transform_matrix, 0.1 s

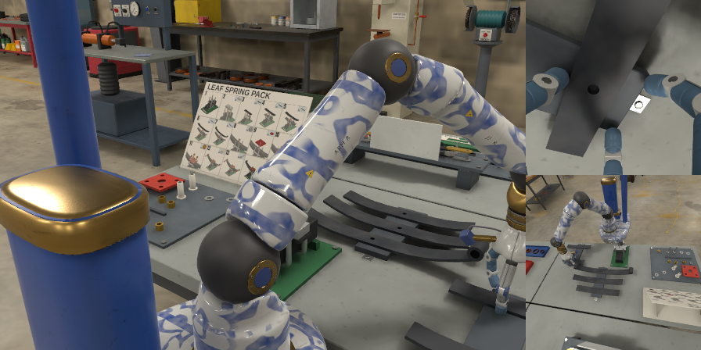R 509 -275 891, 5 -1 -100, 99 -9 5, 72, tips 0 -52 146, 34 20 147, -35 20 147. Base. Camera -364 -373 1441, 73 57 -38, 61 -79 -2
matrix: 0.088 0.995 0.053 0.509 0.996 -0.088 -0.010 -0.275 -0.005 0.053 -0.999 0.891; gripper: 0.072; thumb: 0.000 -0.052 0.146; index: 0.034 0.020 0.147; middle: -0.035 0.020 0.147
base: 0.000 0.000 0.000

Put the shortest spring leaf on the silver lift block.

matrix: 0.027 0.997 0.065 0.511 1.000 -0.027 -0.006 -0.274 -0.005 0.066 -0.998 0.888; gripper: 0.062; thumb: 0.000 -0.046 0.147; index: 0.030 0.017 0.147; middle: -0.030 0.018 0.147
